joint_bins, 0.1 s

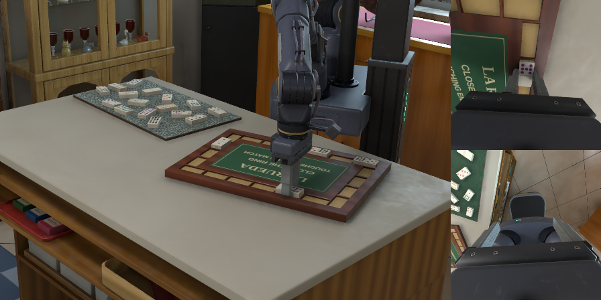R joints -52 16 -2 91 -12 89 52, 308 3 316, 0 0 -100, 0 -100 0, 110. L joints 102 40 -7 54 11 67 63, -79 765 35, 0 0 -100, 13 99 0, 27. Torso joints 482. Base. Camera -447 2178 713, 32 -87 -38, -93 -35 3

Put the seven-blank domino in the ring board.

128 128 128 128 128 128 128 255 128 128 128 128 128 128 128 34 128 128 128 128
